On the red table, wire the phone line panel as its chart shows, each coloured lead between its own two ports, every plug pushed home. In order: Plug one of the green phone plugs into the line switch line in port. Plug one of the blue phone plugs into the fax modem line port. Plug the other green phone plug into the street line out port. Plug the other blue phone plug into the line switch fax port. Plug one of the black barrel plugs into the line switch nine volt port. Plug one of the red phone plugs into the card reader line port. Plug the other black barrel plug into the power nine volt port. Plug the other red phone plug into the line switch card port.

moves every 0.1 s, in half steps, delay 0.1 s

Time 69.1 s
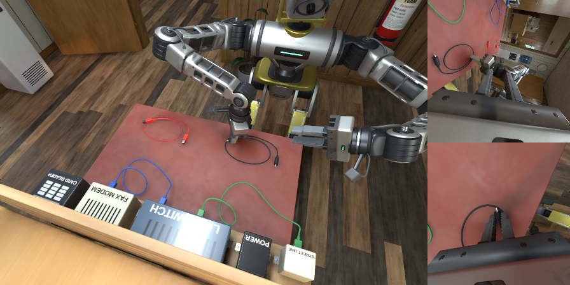C556 R508672371488599498483500599013e456600411 L544620337415534539469406514027e648619355

R515428492499464494500 L480518505500504498500
R510434486499446492500 L477522507500504500500
R505452481498432488500e488494518 L475524506500504500500
R501466480496428488500 L471526506500506500500
R501474480493426491500 L471526508500506500500
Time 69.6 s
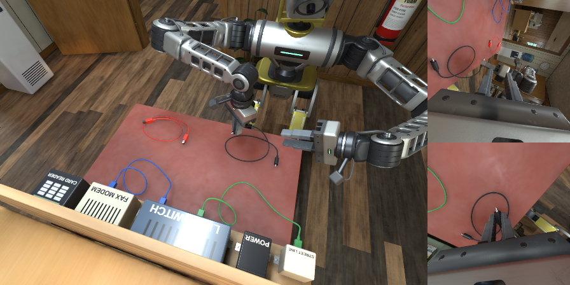C556 R511656368497600494446503584013e455596415 L538626339417535543469406516027e643621353

R501480480489424491500 L471526508500506500500
R499484478487426492500 L473524508500504500500
R497486478485426494500 L473526508500504500500
R497488480485426494500 L473524510500504500500
R497488478481428495500 L471524510500504500500
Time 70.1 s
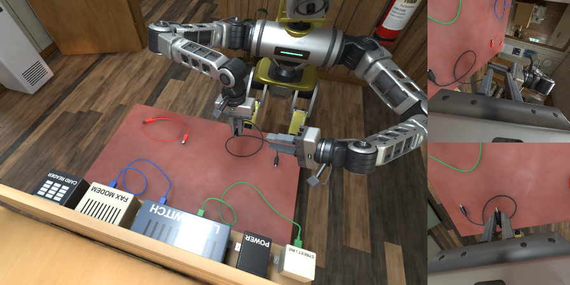C556 R511650362512598487405515527013e451600418 L530633341419535547470406517027e636624351

R495490478479428497500e488518512 L471524508500504500500
R495490478477428497500e490514512 L471524510500504500500
R497492478473428498500 L471522510500504500500
R497492478472430500500 L471520512500504500500
R495494478472432500500 L472518514
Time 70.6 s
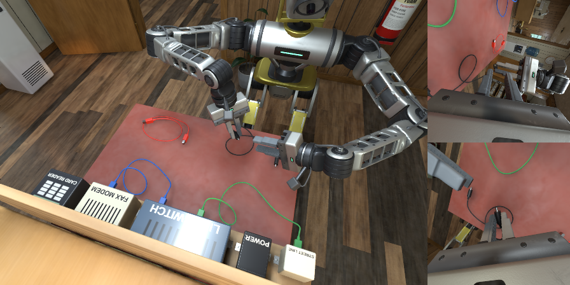C556 R510647356527594480411516457013e448606421 L522639344421535551471406518027e629628350

R496494482474442502500 L476516514
R496496486478456501500 L479512511
R499498490486470500500 L487506508
R499500496492482501500 L493502505
R500500498496492501500 L496502503500502502500
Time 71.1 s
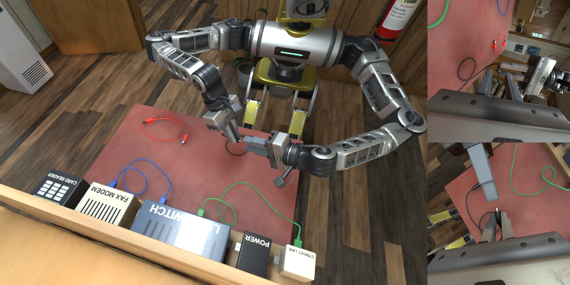C556 R509646352537590475442502419013e446611423 L516643347421535551471406519027e624629350

R500500500498498500500
L500500500500500500500
hold
L500500500
L491504505
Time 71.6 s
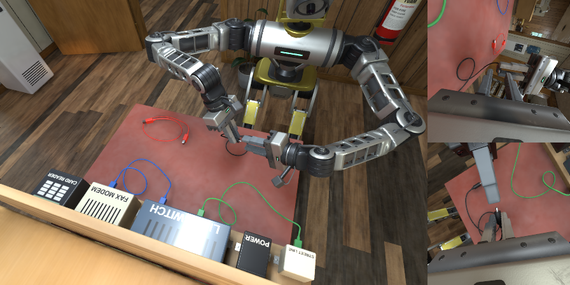C556 R509646352538589475445500417013e446611423 L515643347422534552472406519027e624630350

L480508513
L480508513
L487504508500500500473
hold
hold
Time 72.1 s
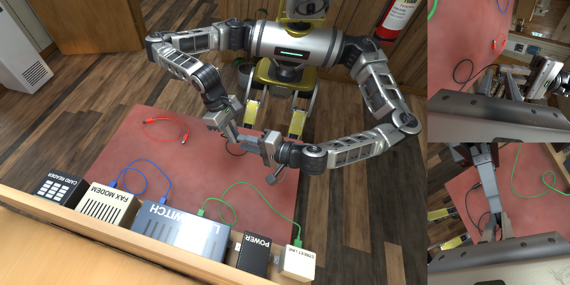C556 R509646352538589475445500417013e446611423 L512645350422534552471406519007e621630349

L500500500
R500500500500500500517
hold
hold
hold
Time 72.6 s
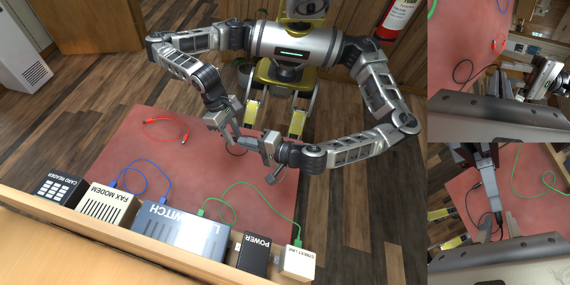C556 R509646352538589475445500417030e446611423 L512645350422534552471406519004e621630349

R500500500498500498500
R500500500490500483500
R500500500479500469500
R498500500474500461500
R502500500474498459500
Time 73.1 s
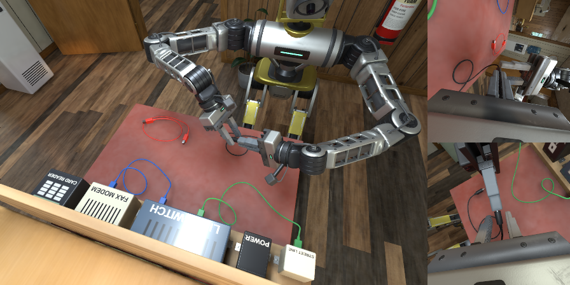C556 R509646352554576464445500417030e441618432 L512645350422534552471406519004e621630349

R502502500474498459500
R502502500476500461500
R502500500476500461500
R502500500477500463500
R500500498482500474500
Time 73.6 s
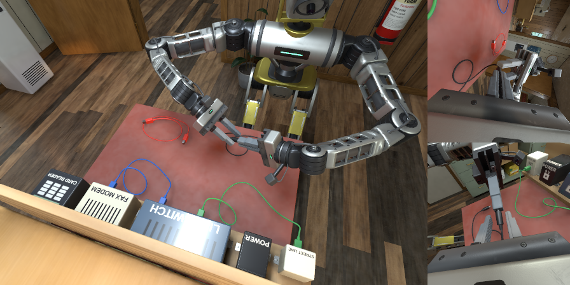C556 R509646352576541450445500416030e438629445 L512645350422534552471406519004e621630349

R500500498490500487470
hold
hold
hold
L500500500500500500520
hold
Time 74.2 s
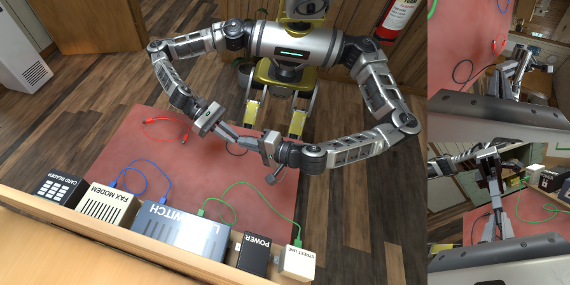C556 R509646351578534448445500417013e438631447 L512644350421534552471406519004e621630349

hold
hold
R498502500 L502500500
R488506504502502502500 L511494494
R478512501508508503500 L526488486494502503500
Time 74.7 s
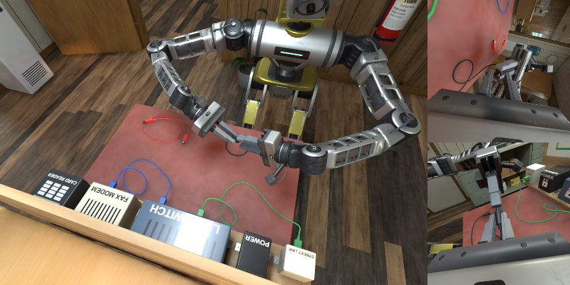C556 R509647352578535448445500417013e438631447 L512644349422534552471406519024e621630350

R475516479519522509500e497472494 L545482477480506513500
R479518454531534516500e501460465 L557478472465512523500
R485516437533542518500e506448445 L559478474456514528500
R488516431531550516500e515444433 L554480480450516529500
R487512425526556514500e522454426 L550482483448516530500
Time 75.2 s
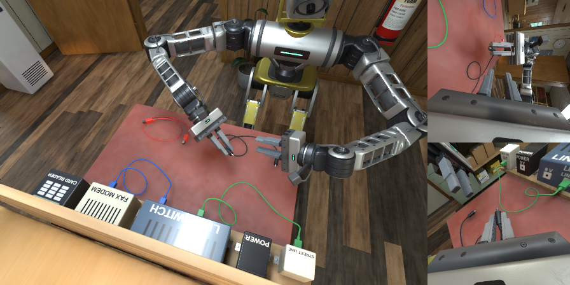C556 R503652339553558438420510441013e440620437 L527638342419535548494415552024e633631351

R489510423522558515500e533458417 L548484483448516530500
R490510417516562514500e544466409 L548484485446518530503
R489512411508568513500e555478403 L548482485442520532500
R489516407502570512500e569488399 L548482485440520533500
R490520402493570511500e583498400 L548484485440518531500
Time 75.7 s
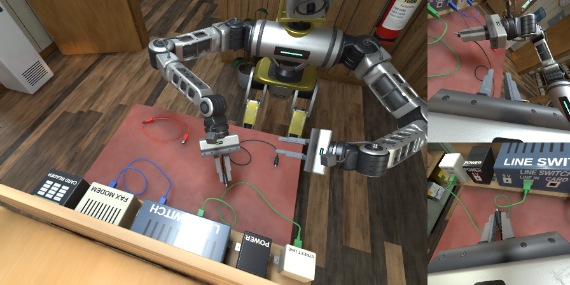C556 R500655318510570430401505491013e449613417 L539634338417535544524451584024e641633354

R491524410489558510500 L543486488445516528500
R492530428489540506500 L533488491455514523500
R493532452492522503500 L523492493468510515500
R494528473498510500500 L516494496479506509500
R496518488 L508496499489504506500
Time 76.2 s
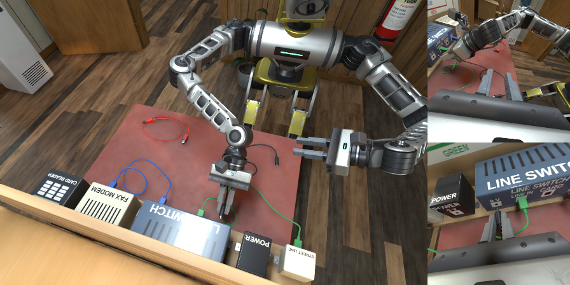C556 R497662298477564427405500530013e468617397 L549631336415535539541498591027e649635357

R499510496
hold
hold
hold
R499502496
R499502490500498500500
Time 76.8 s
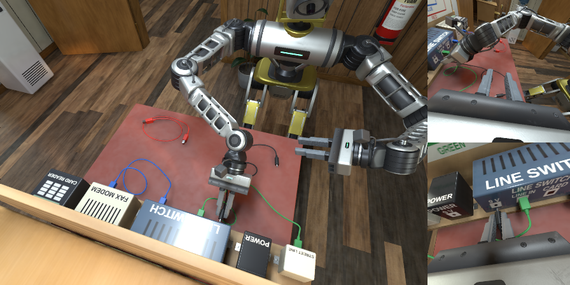C556 R497663298477565427405500530013e469618396 L549631336415534539542500591027e649635357

R500500486
R498500488
R497500490
R497502490
hold
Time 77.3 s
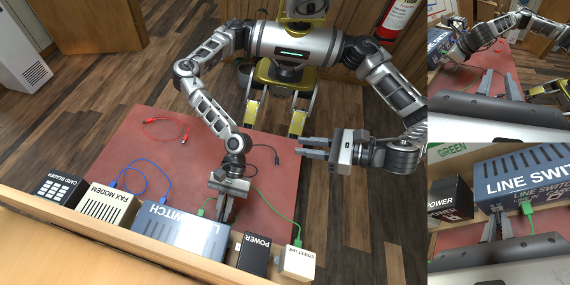C556 R497663295477565427404500530013e470618395 L549631336415534539542500591027e649635357

hold
R497502494
R497502492
R496502488
R496502486
R496502484
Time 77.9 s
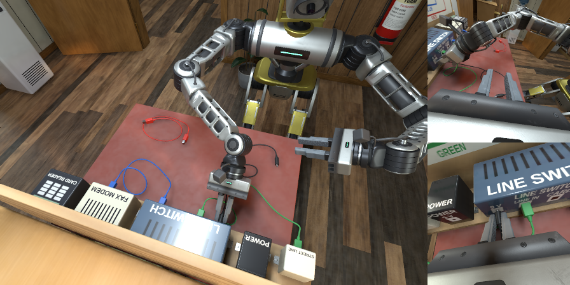C556 R497663294477565428405500530013e471618395 L549630336415535539542500591027e649635357

R494502485
hold
R499502496
R500502502
R501502504
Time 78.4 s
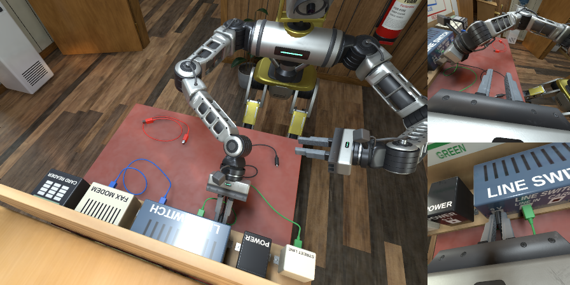C556 R496663293477565427404500530013e472618394 L549631336415534539542500591027e649635357

hold
hold
R500500500500500500500
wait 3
R500500502500500500514
hold
hold
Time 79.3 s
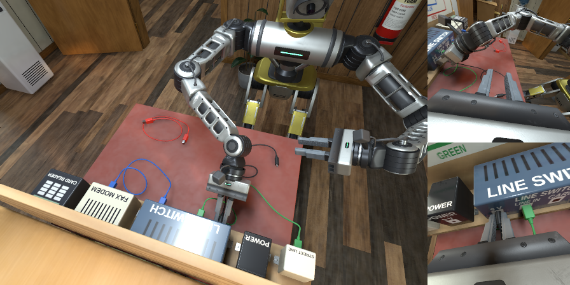C556 R496663293478564427404500529026e471619395 L549631335415534539542500591027e649635357

hold
R500496502
R501484508
R499468520502502500500
R488454542504506497500
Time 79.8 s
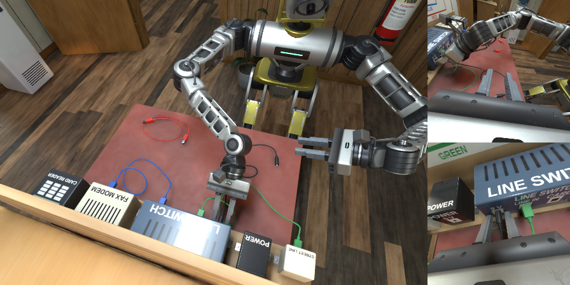C556 R496661295477565427405500530027e469617396 L549631335415534539542500591027e649635357

R475450564505512493500
R455458583509518491500
R441472595510522488500
R433482600510524488500e441480567
R431490601512526488500
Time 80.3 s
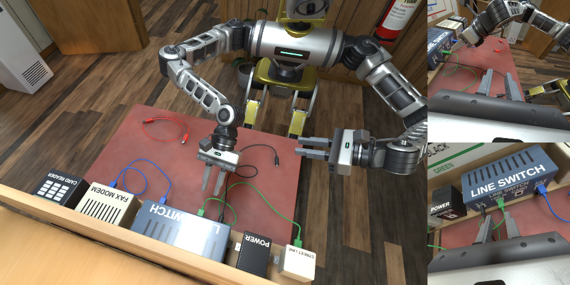C556 R486650316472571435410505544027e454610410 L549631336415534539542500591027e649635357

R429496601512528488500
R427498599511528490500
R427500599511528492500
R427502599511530492500
R425506599511530492500
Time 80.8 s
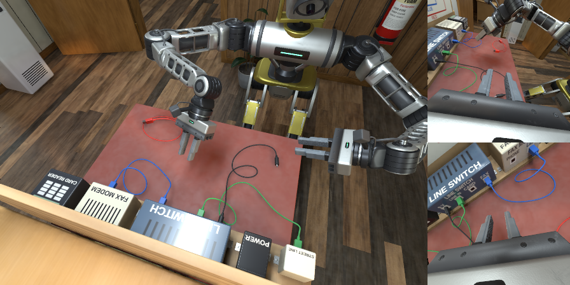C556 R468648341465579449423507563027e444610427 L549631336415534539542500591027e649635357

R425506599509530495500e473502585
R425508599509530495500
R425510599508530497500
R425514599508532497500
R427516599508532499500
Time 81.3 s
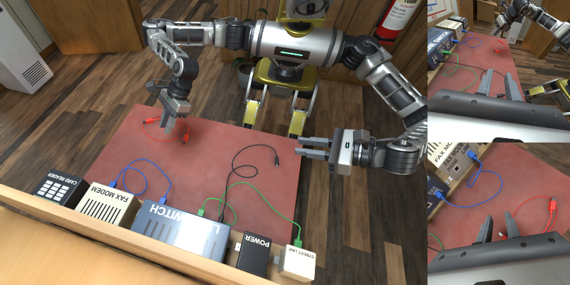C556 R446651371457584468446505584027e437614455 L549631335415534539542500591027e649635357

R427520597508530501500
R432526588506528501500
R447534570504522501500
R466538547502516502500
R483532523
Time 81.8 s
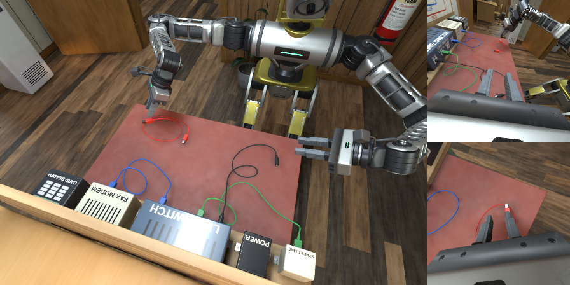C556 R430657393451585483468501595027e438619472 L549631336415534539542500591027e649635357

R495522507
R498510500
R500504500
hold
hold
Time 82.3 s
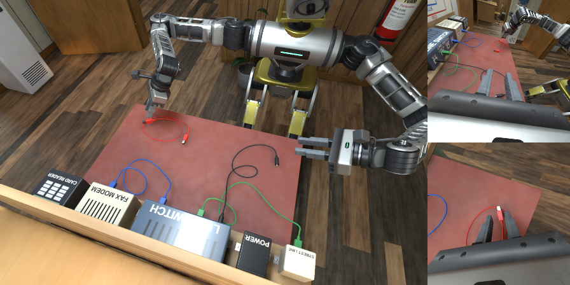C556 R427662396450585485471500596027e439620475 L549631336415534539542500591027e649635357

R498512498
R494526499500502500500
R492534497
R494534497
R494530499
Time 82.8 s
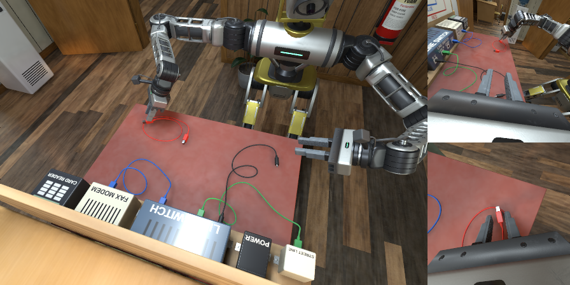C556 R426669395450585485472500596027e439620474 L549631336415534539542500591027e649635357

R496522499
R498514498
R498506498
R498502500
hold
